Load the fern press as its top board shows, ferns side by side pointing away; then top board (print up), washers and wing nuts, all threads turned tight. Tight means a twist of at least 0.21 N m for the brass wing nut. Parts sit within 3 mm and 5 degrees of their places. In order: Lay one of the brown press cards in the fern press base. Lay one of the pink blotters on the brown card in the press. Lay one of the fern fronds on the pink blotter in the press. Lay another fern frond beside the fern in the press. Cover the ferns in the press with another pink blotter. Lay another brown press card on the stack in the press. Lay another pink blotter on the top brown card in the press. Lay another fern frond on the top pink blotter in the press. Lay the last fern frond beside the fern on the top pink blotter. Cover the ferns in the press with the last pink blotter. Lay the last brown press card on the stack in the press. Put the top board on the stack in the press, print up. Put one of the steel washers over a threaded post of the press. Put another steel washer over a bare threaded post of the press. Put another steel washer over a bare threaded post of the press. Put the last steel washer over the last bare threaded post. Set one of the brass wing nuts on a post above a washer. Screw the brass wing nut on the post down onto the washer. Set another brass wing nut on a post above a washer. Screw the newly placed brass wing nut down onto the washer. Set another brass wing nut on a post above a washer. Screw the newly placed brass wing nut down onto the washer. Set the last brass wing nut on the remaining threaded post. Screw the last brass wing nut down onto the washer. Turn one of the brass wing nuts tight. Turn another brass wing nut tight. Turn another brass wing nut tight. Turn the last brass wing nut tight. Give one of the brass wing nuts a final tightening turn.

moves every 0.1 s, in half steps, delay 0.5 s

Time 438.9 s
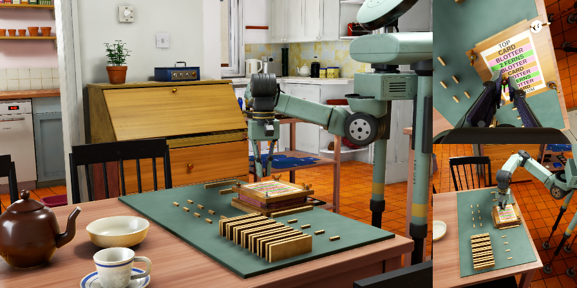C510 R533586621501600500598499521011e540540710

R501498470500396500500e493492473
R504496471500396500500
R503498469500396500500e489506471
R501500470500396500500e495492472
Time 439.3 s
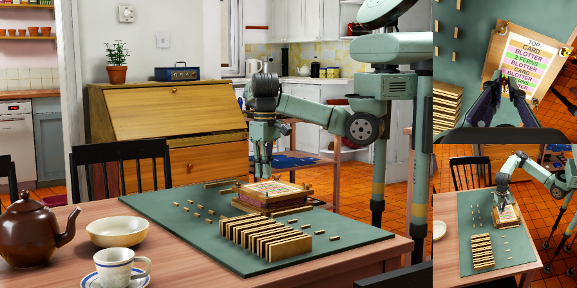C510 R534586615500600500565500576011e537539704

R501498470498398501500e494500470
R501496470498396501500
R503498469500394500500
R502498472501402502500
